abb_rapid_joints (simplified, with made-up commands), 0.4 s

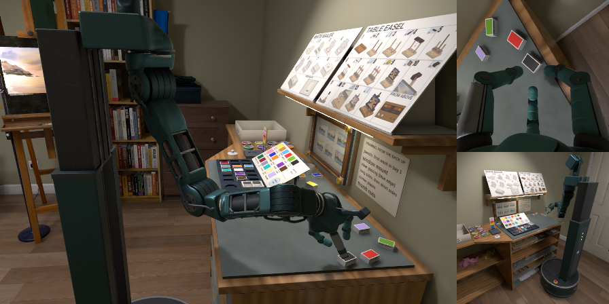R joints 45 27 88 62 -76 118, 565 -262 902, 52 11 -85, -78 -34 -52, 39, tips 0 -28 152, 25 15 153, -23 13 152. Torso joints 635. Base. Camera 186 -849 1361, 13 94 -32, 99 -13 3
MoveAbsJ [45.1,27.3,87.7,61.6,-75.6,117.9], v10, fine, tool0;
g_MoveTo 39.3;
Set_thumb [0.0,-27.8,152.5];
Set_index [25.4,14.7,152.8];
Set_middle [-23.2,13.4,152.3];
Set_torso [634.8];
Set_base [0.0,0.0,0.0];

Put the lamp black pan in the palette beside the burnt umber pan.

MoveAbsJ [45.4,28.8,83.1,63.7,-73.7,119.6], v50, fine, tool0;
g_MoveTo 39.2;
Set_thumb [0.0,-28.1,152.9];
Set_index [25.2,15.0,152.9];
Set_middle [-23.2,13.7,152.3];
Set_base [-0.2,0.0,0.0];
